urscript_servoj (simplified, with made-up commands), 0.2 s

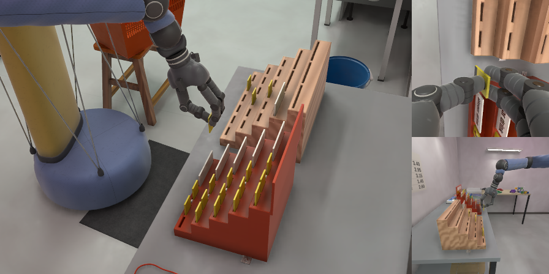R joints 105 79 -113 108 -64 -13 127, 714 -608 121, 37 -7 -93, 91 -16 38, 0, tips 0 -5 171, 15 15 179, -15 14 179. Torso joints 736. Base. Camera 937 -1644 1054, -16 71 -69, 98 18 -4
servoj([1.8307, 1.3708, -1.9726, 1.8893, -1.1126, -0.2351, 2.2174])
rq_move(255)
set_thumb([0.000, -0.005, 0.171])
set_index([0.015, 0.015, 0.179])
set_middle([-0.015, 0.014, 0.179])
set_torso([0.736])
set_base([0.000, 0.000, 0.0000])

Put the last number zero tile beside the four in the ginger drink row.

servoj([1.8609, 1.4293, -1.9880, 1.8349, -1.1097, -0.2026, 2.1109])
set_thumb([0.000, 0.006, 0.165])
set_index([0.015, 0.003, 0.174])
set_middle([-0.015, 0.003, 0.174])
set_torso([0.731])
set_base([0.000, 0.000, -0.0001])
